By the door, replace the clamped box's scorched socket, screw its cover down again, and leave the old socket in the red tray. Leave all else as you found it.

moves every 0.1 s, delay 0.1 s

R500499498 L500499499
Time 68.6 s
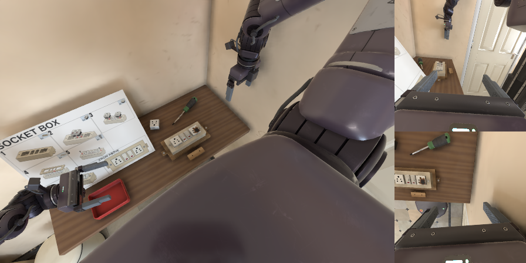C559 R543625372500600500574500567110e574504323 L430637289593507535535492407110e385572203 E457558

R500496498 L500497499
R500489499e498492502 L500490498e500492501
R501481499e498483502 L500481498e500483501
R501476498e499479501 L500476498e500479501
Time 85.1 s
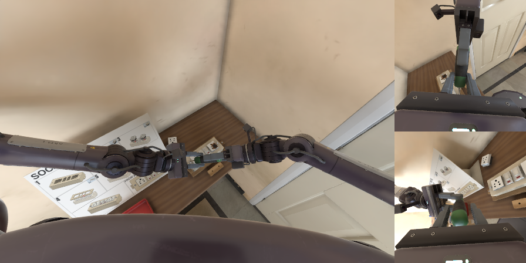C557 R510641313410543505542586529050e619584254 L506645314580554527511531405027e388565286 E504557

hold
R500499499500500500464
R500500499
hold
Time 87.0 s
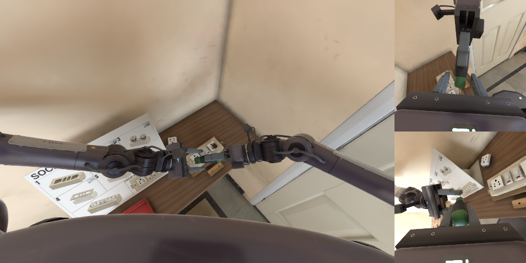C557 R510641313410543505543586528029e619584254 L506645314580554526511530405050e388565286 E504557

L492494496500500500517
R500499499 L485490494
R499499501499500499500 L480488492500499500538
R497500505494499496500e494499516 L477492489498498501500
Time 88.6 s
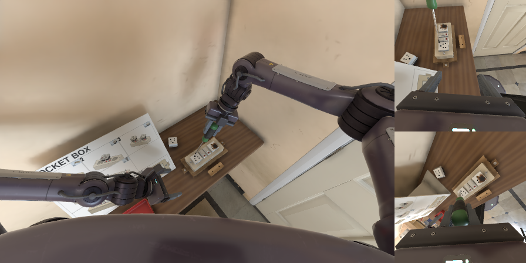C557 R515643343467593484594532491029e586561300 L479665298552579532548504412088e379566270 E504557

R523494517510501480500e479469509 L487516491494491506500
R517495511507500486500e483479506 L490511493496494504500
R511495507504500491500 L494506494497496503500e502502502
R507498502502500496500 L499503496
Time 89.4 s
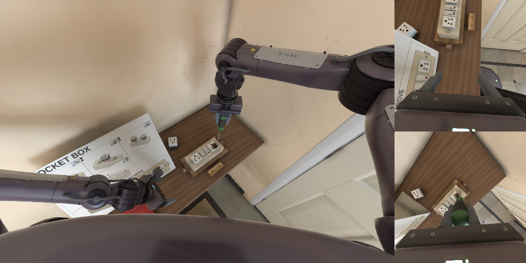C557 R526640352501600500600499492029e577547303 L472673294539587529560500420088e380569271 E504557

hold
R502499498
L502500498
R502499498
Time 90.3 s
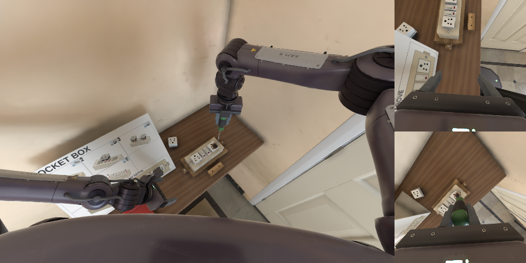C557 R526640352500600500600500492029e577547303 L472673294539587529560500420088e380569271 E504557

R502507499
R502510499
R501510499
R501507498
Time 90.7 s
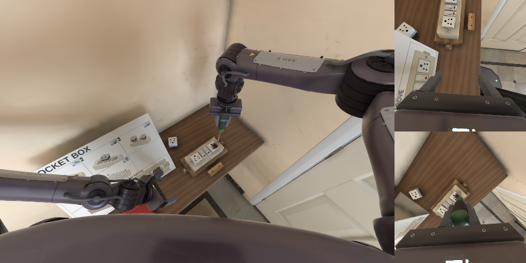C557 R526644352500600500600500492029e577549303 L472673294539587529560500420088e380569271 E504557

R501504498
R502504499
hold
hold
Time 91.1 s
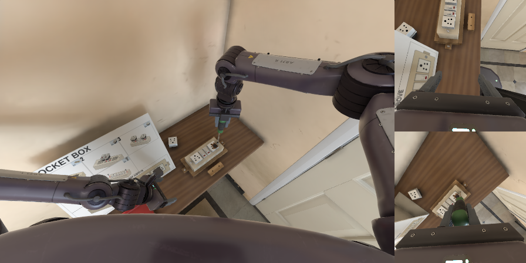C557 R526645352500600500600500492029e576550304 L472673295539587529560500420088e380569272 E504557

hold
hold
R501504499500476500500e495494502
R501503499500451500500e493487502
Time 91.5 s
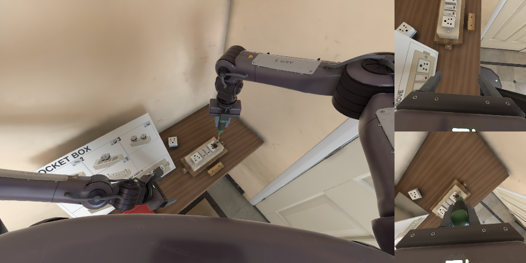C557 R526645352500600500600500497029e576550304 L472673295539587529560500420088e380569272 E504557

R501503498501442500500
R501503498501441500500
R501502499500441500500e491486501
R501502499500441500500
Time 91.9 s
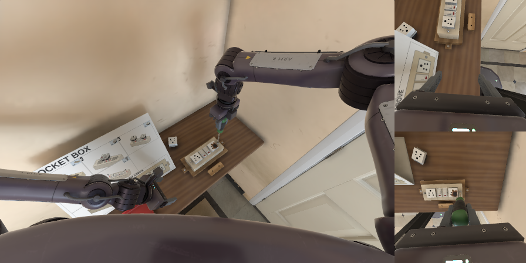C557 R526645352500600500567500574029e574544304 L472673295539587529560500420088e380569272 E504557

R500502499500441500500
R500502498500441500500
R500502498500442500500e497496500
R502502498500441501500e501501500
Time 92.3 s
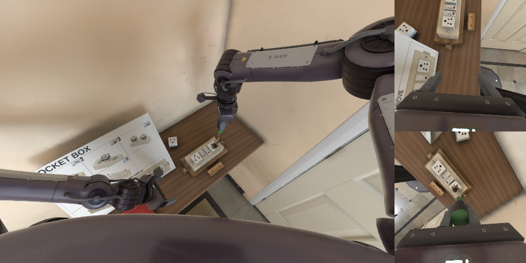C557 R526645352501600500486500599029e570538304 L472673295539587529560500420088e380569272 E504557

R502502498500441501500e501501500
R501502497500441500500e501502500
R501502498500441500500e498504501
R501502497500441500500e498504501
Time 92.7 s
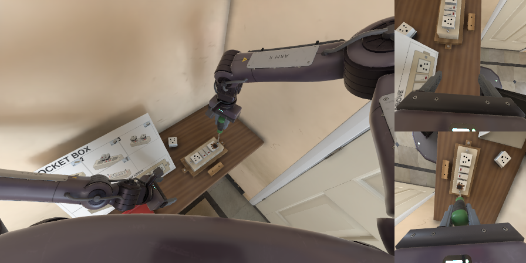C557 R526645352500600500414500552029e571537304 L472673294539587529560500420088e380569272 E504557

R501502497500441500500e498504501
R501502497500442500500e497502501
R502502497500442500500e497502501
R502502497500441500500e498504501
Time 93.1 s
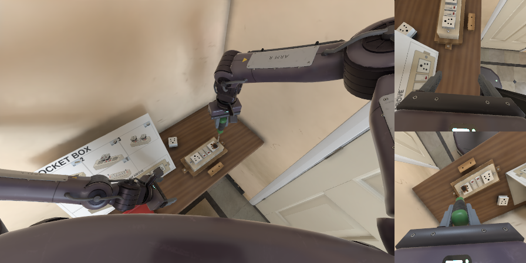C557 R526645352500600500406500467029e571538304 L472673294539587529560500420088e380569272 E504557

R502502498500441500500e498505501
R502502499499442500500e496503501
R503502498500441500500e496501501
R502502498500445500500e497502501
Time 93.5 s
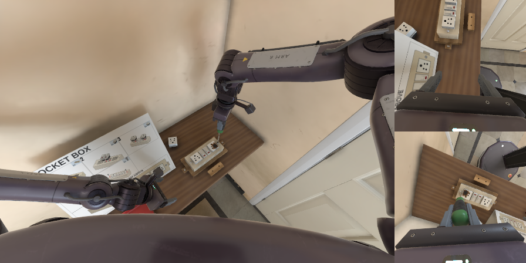C557 R526645352500600500466500406029e571538304 L472673294539587529560500420088e380569272 E504557

R502502499500466500500
R502502498500488500500
R502502498
hold
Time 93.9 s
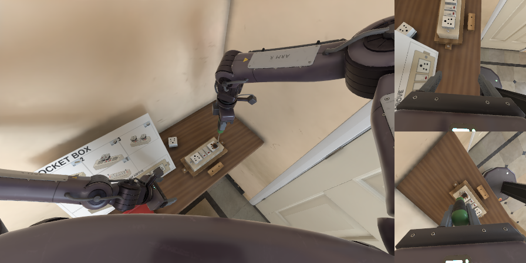C557 R526645352500600500507500400029e571537304 L472673294539587529560500420088e380569272 E504557

R502501498
R502498498
R501495498500504499500
R500495499500524499500
R500497499500545500500
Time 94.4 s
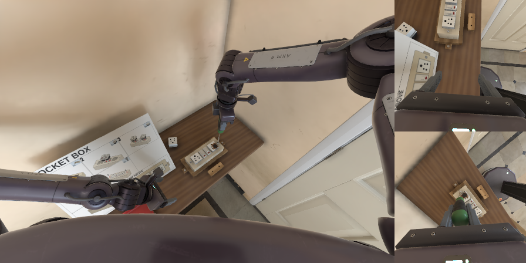C557 R527645352500600500504500400029e571537304 L472673294539587529560500420088e380569272 E504557

R501499498500554500500
R501499498501555500500
R501499498501556500500
R501499499500556500500
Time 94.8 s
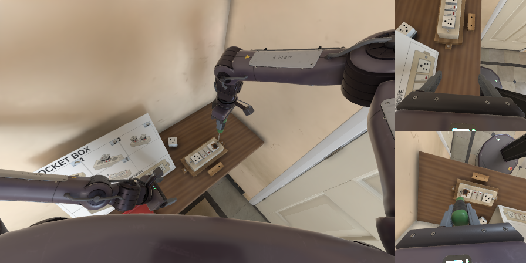C557 R526644352500600500435500424029e574543304 L472673294539587529560500420088e380569272 E504557

R502499499500556501500
R501499499500556500500e500508501
R501499499500556500500e497502501
R501499499500556500500e497500501
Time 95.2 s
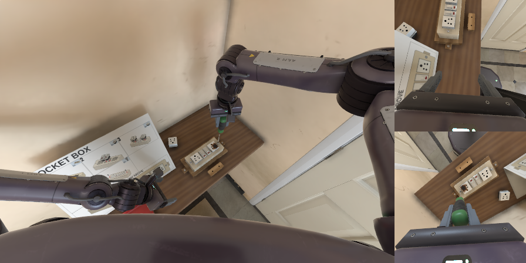C557 R526644352500600500400500499029e576548303 L472673294539587529560500420088e380569271 E504557

R501499499500556500500e497500501
R501500498500556500500e498502501
R501499499500556500500e497501500
R502499499500557500500e497499500
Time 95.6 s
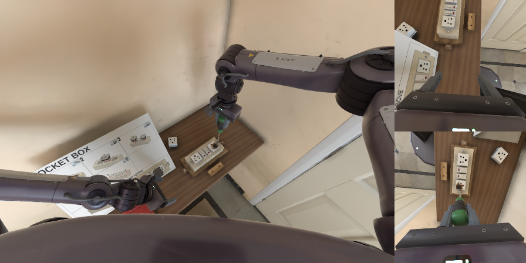C557 R526644352500600500434500575029e576548304 L472673294539587529560500420088e380569271 E504557

R501499498500557500500e498501501
R501499498500556500500e498501501
R501499498500556500500e497500501 Le501500502
R501499498500556500500e498501501
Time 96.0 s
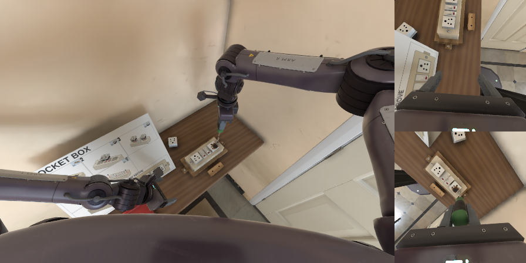C557 R526644352500600500514500599029e576548304 L472673294539587529560500420088e380569272 E504557

R501499499500556500500e497500501
R501499499500556500500e498503502
R501499499500557500500e498503501
R501500498500553500500e498503501
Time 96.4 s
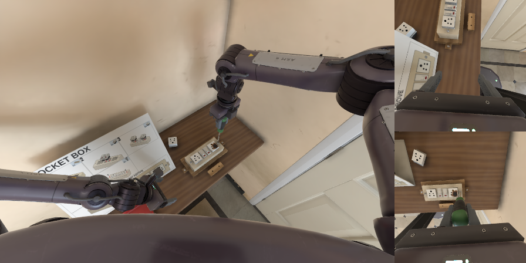C557 R526644352500600500583500555029e576548304 L472673294539587529560500420088e380569272 E504557

R501503498500532500500
R501505499500507500500
R500504499500478500500
R502502498501455501500
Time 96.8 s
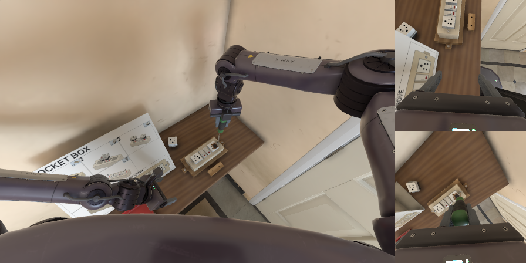C557 R526645352500600499600500510029e576549304 L472672294539587529560500420088e380569272 E504557

R501502498501445501500
R500502499500443500500
R500502499500443500500
R500502499500442500500e491486501
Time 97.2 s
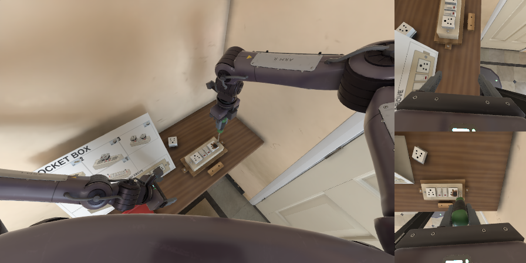C557 R526645352500600500567500574029e574545304 L472672294539587529560500420088e380569272 E504557

R500502498500442500500
R501502499500442501500
R501502498500443501500
R500502498500443500500e498498500
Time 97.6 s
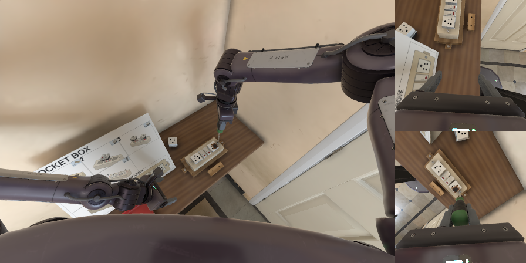C557 R526645352500600500487500599029e571539304 L472673295539587529560500420088e380569272 E504557

R500502497501442500500
R502502498500442501500e500500500
R502502498500442501500e500506501
R501502498500443500500e499505501
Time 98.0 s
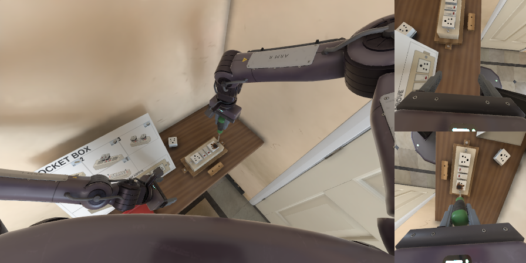C557 R526645352500600500417500555029e571537304 L472673294539587529560500420088e380569272 E504557

R501502498500443500500e498504501
R501502498500442500500e497503501
R501502498500442500500e497503501
R501502498500443500500e497502501
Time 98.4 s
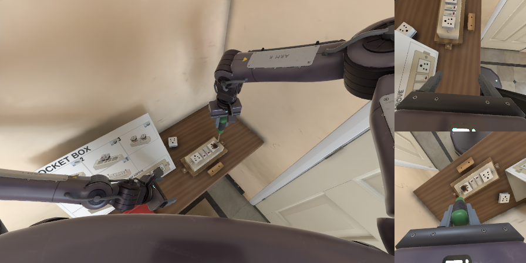C557 R526645352500600500404500473029e571538304 L472673294539587529560500420088e380569272 E504557

R501502498500443500500e499500500
R501502498500442500500e501503500
R501502498500442500500e498504501
R501502498500447500500e497502501
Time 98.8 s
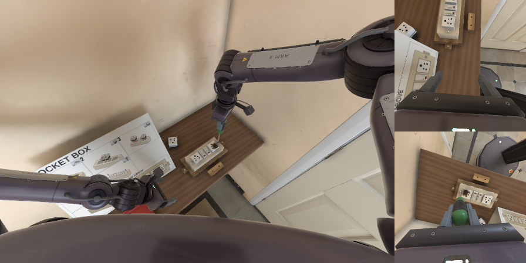C557 R526645352500600500457500410029e571537304 L472673294539587529560500420088e380569272 E504557

R503502499500466501500
hold
R501502499500497500500
hold
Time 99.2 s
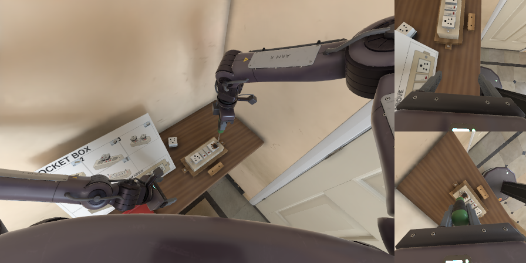C557 R527645352499600500506500400029e571537304 L472673294539587529560500420088e380569272 E504557

hold
R501498498
R501495497501504500500
R501495499500524500500
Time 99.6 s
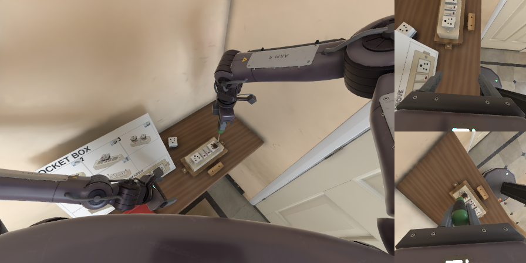C557 R526645352500600500507500400029e571537304 L472673294539587529560500420088e380569272 E504557

R501497499500545500500
R501499498500554500500
R501499498501556500500
R501499498501556500500
